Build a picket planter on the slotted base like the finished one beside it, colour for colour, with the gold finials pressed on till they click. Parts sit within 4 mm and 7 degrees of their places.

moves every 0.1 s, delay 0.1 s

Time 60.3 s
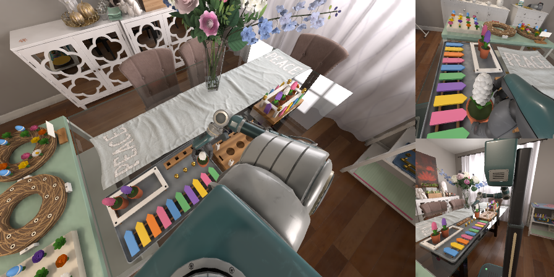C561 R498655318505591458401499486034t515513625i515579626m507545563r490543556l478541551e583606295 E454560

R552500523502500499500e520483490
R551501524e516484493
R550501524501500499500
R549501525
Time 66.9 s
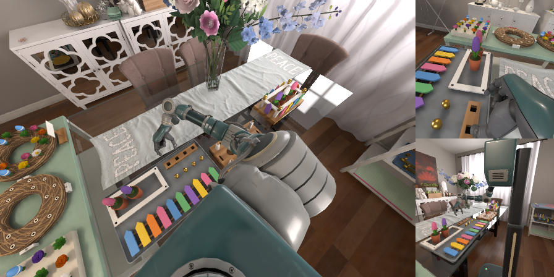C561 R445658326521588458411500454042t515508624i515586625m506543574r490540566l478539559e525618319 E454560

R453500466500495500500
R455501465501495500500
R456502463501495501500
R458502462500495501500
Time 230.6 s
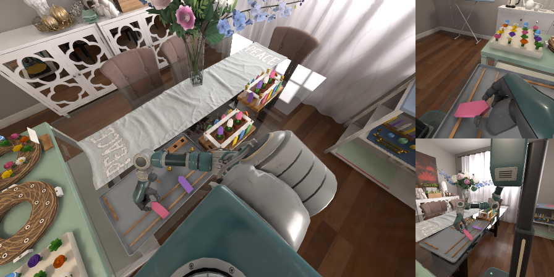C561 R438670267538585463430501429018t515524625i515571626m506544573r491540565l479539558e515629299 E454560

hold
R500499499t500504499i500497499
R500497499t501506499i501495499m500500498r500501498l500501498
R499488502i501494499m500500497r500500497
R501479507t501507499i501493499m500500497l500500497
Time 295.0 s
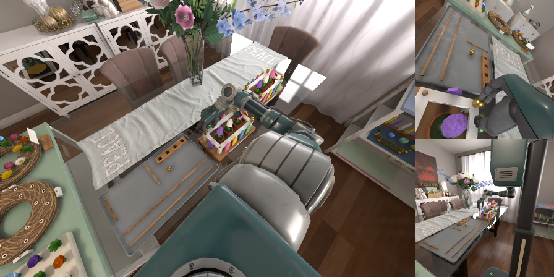C561 R499652357497600501407498462032t514524625i524570626m507571626r490540566l479540559e576603310 E454560

R491510495i500499499
R496512497i500499499m499499499
R499511498
R500507498
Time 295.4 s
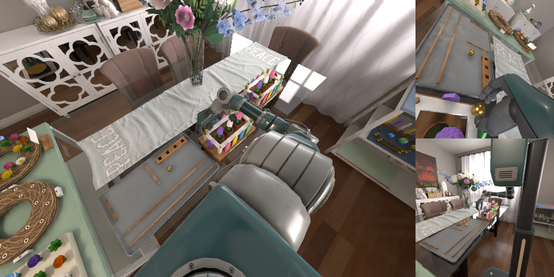C561 R495656356497600502407498462030t514524625i524569625m507569625r490540566l479540559e574605309 E454560

hold
hold
hold
Rt501506499i500496500m500496500
hold
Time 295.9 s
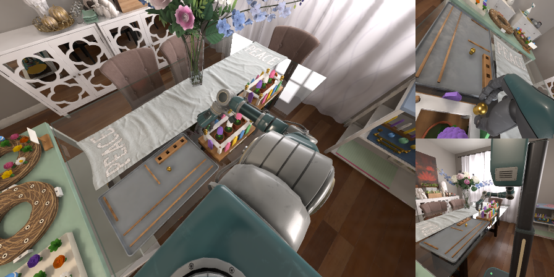C561 R495657356497600502407498462030t514524625i524569625m506569625r490540566l479540559e574606309 E454560

Rt500506500i500496500m500496500
Ri500496500m500496500
Rt500501500i500496500m500496500
Rt500498500i500495500m500501500
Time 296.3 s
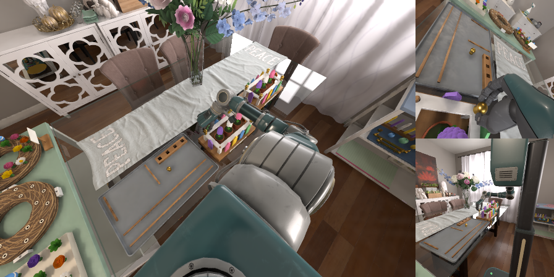C561 R495657356497600502407498462019t515529625i524563625m506564625r490540566l479540559e574606309 E454560

Rt500502500i500499500m500499500
Rt501508498i499499499m500498499
Rt501513497i499498499m500495499r500500497l500500497
Rt501510498m500496499
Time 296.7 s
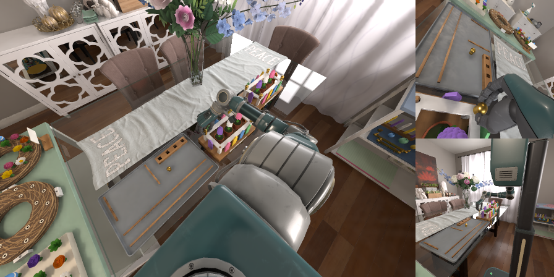C561 R495657356497600502407498462018t515530624i524563625m506564625r490540565l479540559e574606309 E454560

R500498499t500509498i499496499m500495498r500500497
R500497499i499495499r500500497l501500498
R500496499r500500497l501501498
R500496499l501501498
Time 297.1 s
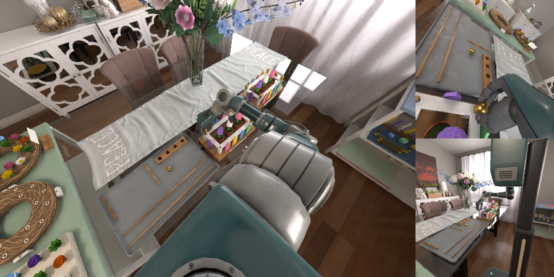C561 R496657356497600502407498462017t515531625i523563625m506564625r490540561l479540555e574605309 E454560

Rr500500497l500500498
hold
Rr500501497l500500498
hold
hold
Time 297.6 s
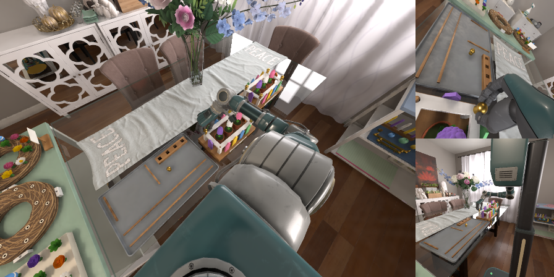C561 R496656356497600502407498462017t515531625i523562626m506564625r490541557l479540552e574605309 E454560

R499501498t500505499i500498499m500498499
R499503499499500499500t500501500i500499500m500499500r500499501l500500501
R500502499498500499500t500499500i500501500m500501500
R500500499t500498500i500502500m500502500
R500500499499500500500t500498500i500503500m500503500
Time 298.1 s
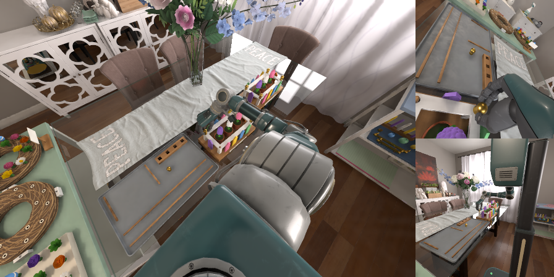C561 R495657356498600500407498462020t515529625i524563626m506565626r490540558l479540553e574605310 E454560

R500498499499500499500t500497500i500503500m500503500
R500491499t500494500i500506500m500506500r500500502l500500502
R498482497m500504500
R491478490500501500500r500501505
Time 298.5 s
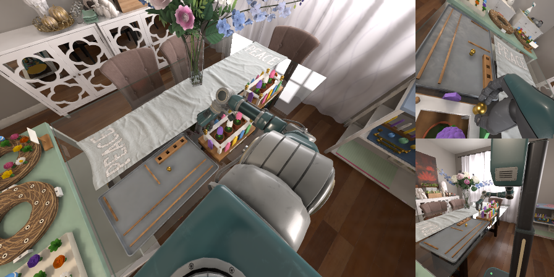C561 R495656356499600499407498462027t515526625i524567626m506568626r490540559l478540553e573605311 E454560

R481479481r500500504l500500502
R470488471500502500500
R462497465500503500500r500500502l500500502
R459504461500503500500r500500502l500500502
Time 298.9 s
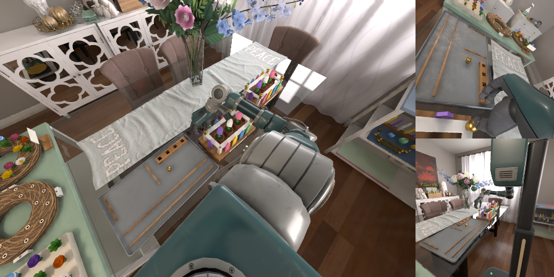C561 R486648347499600499407499465033t515522625i524570626m506571626r491540564l478540556e572606311 E454560

R459508461500503500500
R459512461501503500500l501499502e477523489
R460514462501503500500l501499502e474524487
R461516462e474523486
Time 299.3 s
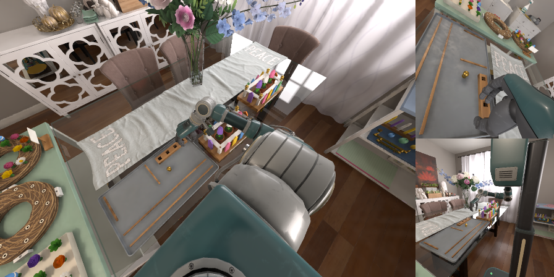C561 R469653332500600499405499469033t515522625i524570626m506571626r491540566l479540559e563615307 E454560

R462517464500502500500e474522485
R466519467500503500500
R470519471501503500500
R475519476501502500500
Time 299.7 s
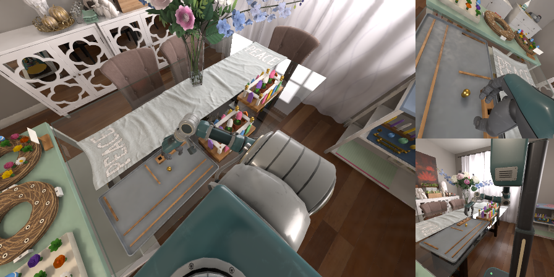C561 R454660318500600499404500472033t515522625i524571626m506571626r491540566l479539560e552624301 E454560

R480519480
R487519486500501500500
R492517491
R497510495500501501500
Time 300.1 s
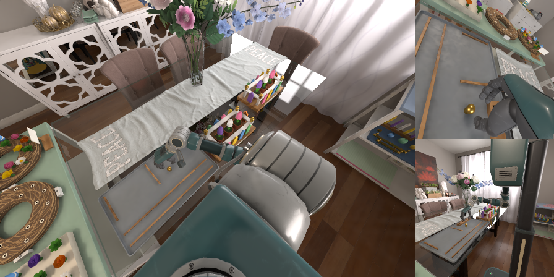C561 R447668312500600500403500474033t515522625i524571626m506571626r491540566l479539560e547627297 E454560

hold
R500500499
hold
R500501499
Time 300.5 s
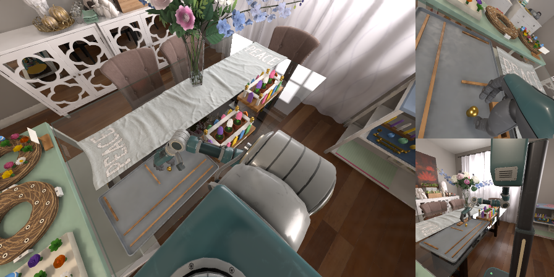C561 R446670311500600499403499475033t515522625i524571626m506571626r491540566l479539560e547627296 E454560

R500509499
R501519498
R501522498501500499500
R501517499
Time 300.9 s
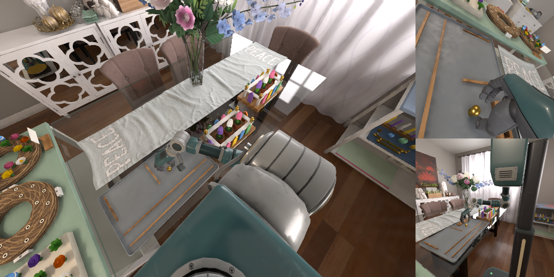C561 R446674311500600499403499475033t515522625i524571626m506571626r491540566l479539560e547628296 E454560

R500509499
hold
hold
hold
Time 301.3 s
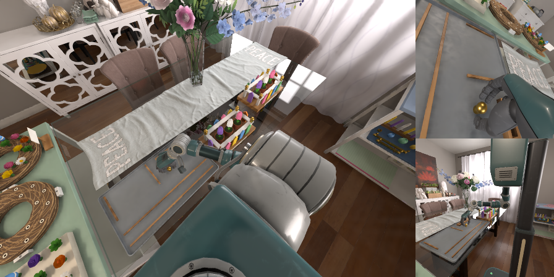C561 R446679311500600500403500475033t515522625i524571626m506571626r491540566l479539560e547628295 E454560

Rt500507500i500494500m500494500
hold
Ri500494500
Rt500506500i500494500m500494500
Rt500505500i500494500m500494500
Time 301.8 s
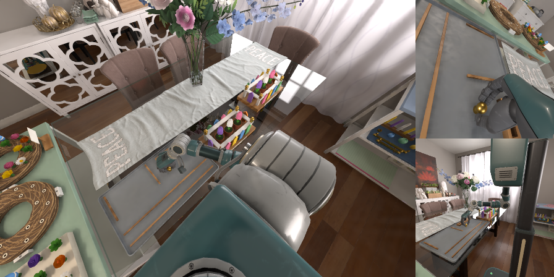C561 R446679311500600500403500475021t515529625i524564626m506565626r491540566l479539560e547628295 E454560

Rt500501500i500499500m500497500
Rt501507498i499498499m500498499
Rt501513496i499496498m500496497r500501498l500500498
Rt502517494i499493497m500494496r500500497
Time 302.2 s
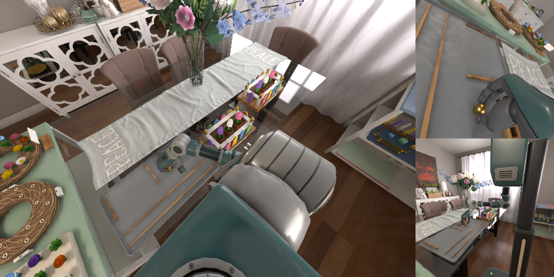C561 R446679311500600500403500475018t515530625i524563626m506563626r491540566l479539560e547628295 E454560

Rt501515495l501500497
R500493499t501515495i499491497m499492497r499500497
R500481499r500500497l501500497e501500500
R509473503500502500500i498491498
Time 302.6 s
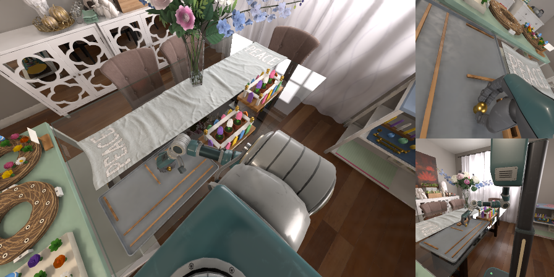C561 R446677311500600500403500474016t515531624i524562625m506563625r490540562l479539556e547628295 E454560

R525473508500505500500r500500497l500500498
R541476513500507500500i498492498l500500498
R548478515500508500500
R550480516500509500500r500501498l500501498
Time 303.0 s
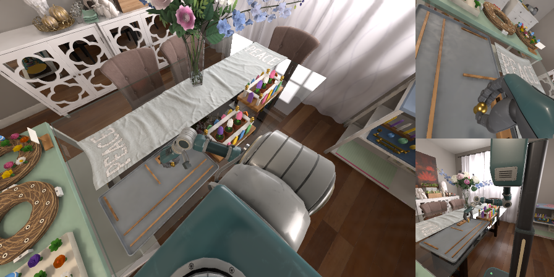C561 R458666315500600500402500482016t515531624i524562626m506563625r490540559l479539554e561622295 E454560

R550482517500509499500e546475495
R550483517500508499500e544473492
R550484517500508499500t501515496r499501499l500501499e543470490
R551485517500508499500e541468488
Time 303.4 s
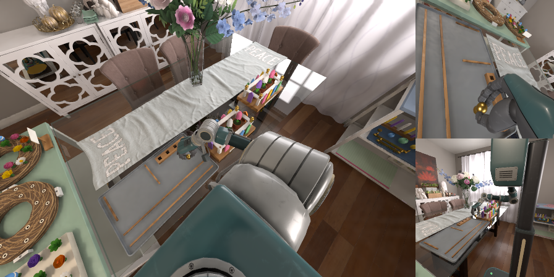C561 R479658322500600500400500494016t515531624i524562626m506563625r491541557l479540552e579611292 E454560

R551486517500508499500e537469484
R548487516500508500500r500502499l500501499
R544489515500507499500
R538492513500506499500
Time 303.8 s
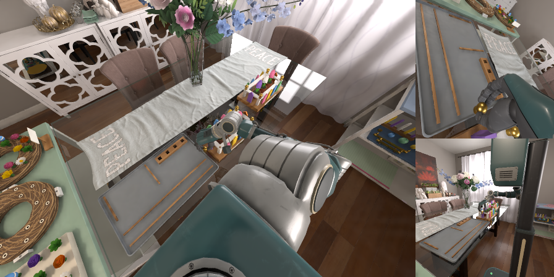C561 R500653330500600500400500506016t515531624i524562626m506563625r490542556l478542551e592599285 E454560

R533494511500505499500
R526499509500505499500
R518505506
R510508503500502500500
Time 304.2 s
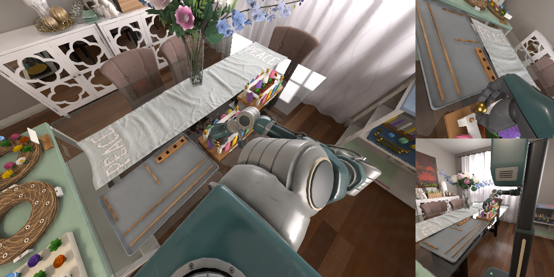C561 R513651334501600500401501513016t515531624i524562626m506563625r490543556l478542551e596595279 E454560

hold
hold
hold
hold
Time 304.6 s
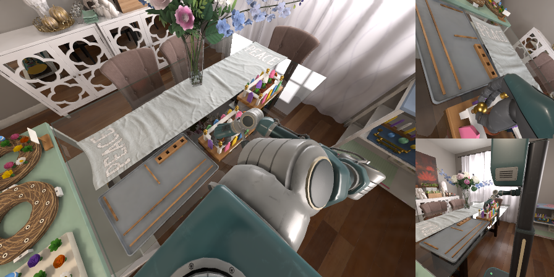C561 R514653335501600500401501514016t515531624i524562626m506563625r490543556l478542551e596595278 E454560

hold
R499500500
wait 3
R500501499499500501500
R500501499498500502500
R500502499498500502500
